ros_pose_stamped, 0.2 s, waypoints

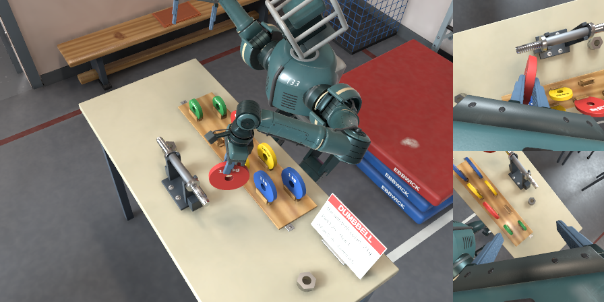R 363 -191 402, 38 28 -88, 86 -46 23, 110. L 516 248 223, 24 -10 -97, -46 -89 -2, 16. Base. Camera 937 890 1199, -35 -54 -76, -84 54 0
right_pose: {position: {x: 0.3628, y: -0.1914, z: 0.4017}, orientation: {x: -0.818, y: -0.520, z: -0.245, w: 0.017}}
right_gripper: {position: 0.1100}
left_pose: {position: {x: 0.5160, y: 0.2482, z: 0.2225}, orientation: {x: 0.963, y: -0.235, z: 0.129, w: 0.020}}
left_gripper: {position: 0.0159}
base: {forward: 0.0000, left: 0.0000, turn_left: 0.000}

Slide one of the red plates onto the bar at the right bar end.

right_pose: {position: {x: 0.3620, y: -0.1920, z: 0.4017}, orientation: {x: -0.818, y: -0.520, z: -0.246, w: 0.017}}
left_pose: {position: {x: 0.5416, y: 0.2892, z: 0.2114}, orientation: {x: 0.979, y: -0.146, z: 0.144, w: 0.010}}
left_gripper: {position: 0.0003}
base: {forward: -0.0002, left: 0.0003, turn_left: 0.000}
